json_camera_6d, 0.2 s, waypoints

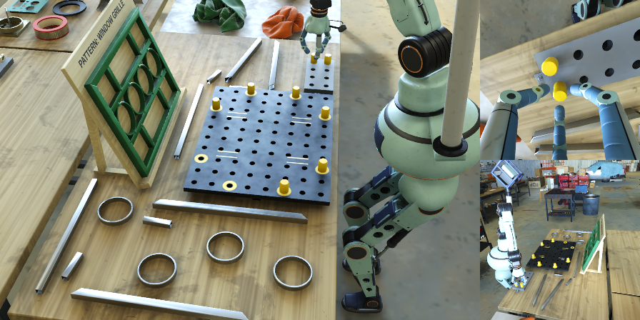R 273 -393 1994, 0 75 66, -83 37 -42, 38, tips 0 -27 147, 24 14 147, -24 13 147. Base. Camera 1098, -1 -75 -67
{"arm": {"position": [0.273, -0.393, 1.994], "rotation": [0.556, 0.549, -0.624, -0.831, 0.370, -0.416], "gripper": 0.038, "thumb": [0.000, -0.027, 0.147], "index": [0.024, 0.014, 0.147], "middle": [-0.024, 0.013, 0.147]}, "base": [0.000, 0.000, 0.000]}

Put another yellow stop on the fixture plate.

{"arm": {"position": [0.273, -0.383, 2.003], "rotation": [0.564, 0.548, -0.618, -0.826, 0.384, -0.413], "gripper": 0.038, "thumb": [0.000, -0.027, 0.147], "index": [0.024, 0.014, 0.147], "middle": [-0.024, 0.013, 0.147]}, "base": [0.000, 0.000, 0.000]}
